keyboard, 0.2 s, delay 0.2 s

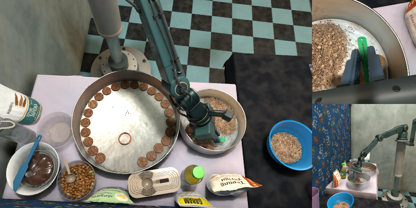R 214 716 173, 55 79 -28, -12 -26 -96, 13. Camera 1262, 2 93 38, 100 -2 0

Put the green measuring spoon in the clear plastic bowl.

> r26 x3
